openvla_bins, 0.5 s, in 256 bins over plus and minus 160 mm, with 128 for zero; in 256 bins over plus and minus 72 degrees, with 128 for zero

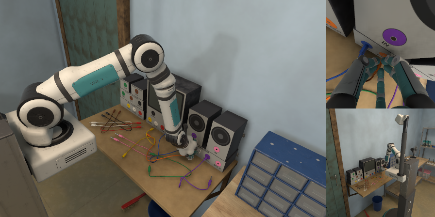R 157 226 1130, 41 42 81, 48 66 -58, 17, tips 0 -16 147, 15 -5 146, 9 13 147, -10 14 147, -16 -6 147. Base. Camera 853, 7 -83 -55

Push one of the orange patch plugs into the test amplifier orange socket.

128 128 127 128 128 128 24 128 128 128 128 128 128 128 128 128 128 127 127 128 128 127 128 128 128
